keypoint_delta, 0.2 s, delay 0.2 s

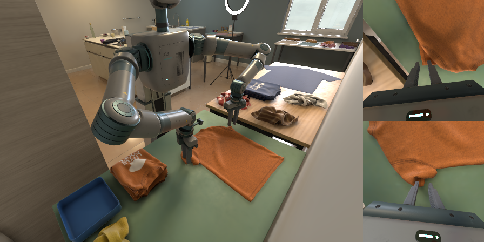R 3 656 602, 0 100 0, 47 0 -88, 32. L 310 656 897, 0 100 0, -93 0 -35, 28. Base. Camera 699, -2 57 82, 100 4 0

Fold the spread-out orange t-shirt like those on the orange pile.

R500509501501501499501501499 L500509500501500500501500500 B500500500
